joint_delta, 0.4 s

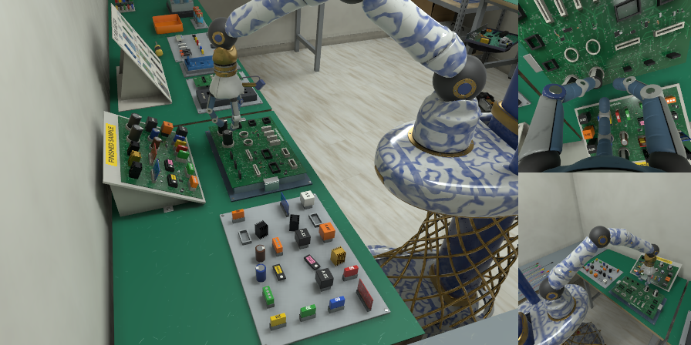R joints 16 46 -5 75 4 59 -73, 593 -186 115, 1 0 -100, 63 78 0, 31, tips 0 -24 147, 20 11 147, -20 11 146. Torso joints 534. Base. Camera 632 792 697, -10 -78 -62, -99 14 -2

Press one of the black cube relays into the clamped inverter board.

R403421483645507438662513t500494500i506503500m494504500 B500500500
